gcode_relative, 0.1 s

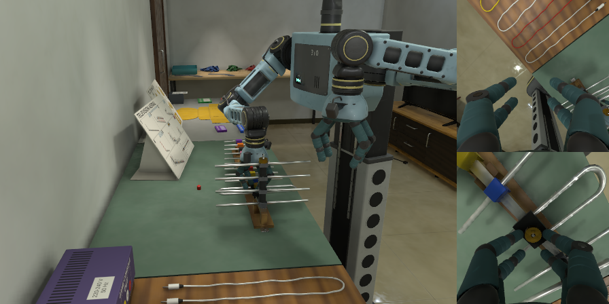R 314 28 89, -1 0 -100, -55 83 0, 28, tips 18 -22 131, 19 23 131, -19 20 131, -19 -21 131. L 294 409 310, 0 0 -100, 56 -83 0, 50, tips 19 33 131, 19 -33 131, -19 -33 131, -19 33 131. Base. Camera 775 1015 579, -33 -88 -33, -93 36 -1

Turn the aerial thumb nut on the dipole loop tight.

T1 G91 G1 X-3.3 Y2.3 Z0.1 A-0.1 B-0.2 C11.8 S28.1
T2 G91 G1 X0.0 Y0.0 Z0.0 A0.0 B0.0 C0.0 S49.6
